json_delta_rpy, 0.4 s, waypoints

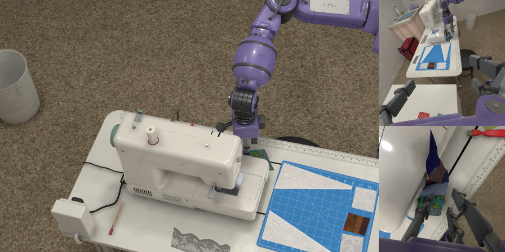R 480 -588 765, 0 1 -100, -96 -29 0, 40. L 452 27 1012, 24 -76 -60, -97 -21 -11, 128. Camera 1544 -294 2432, -53 -24 -81, -29 95 -10

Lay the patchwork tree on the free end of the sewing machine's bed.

{"right": {"position": {"x": 6.4, "y": 2.4, "z": -13.8}, "rotation": {"roll": -0.3, "pitch": -0.3, "yaw": 0.0}}}
